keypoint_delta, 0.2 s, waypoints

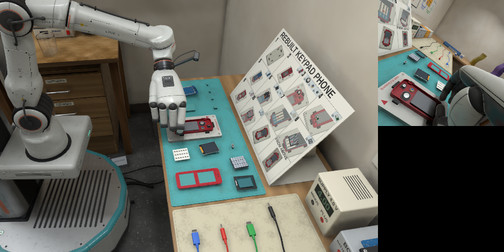R -23 684 693, 5 97 -25, 17 -25 -95, 0, tips 23 51 154, 26 84 157, 9 62 105, -14 57 94, -30 55 84. Base. Camera 704, 2 69 72, 100 -2 0

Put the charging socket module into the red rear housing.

R499505501498500502499497494t500498501i499500500m500500500r500500500l501500500 B500500500
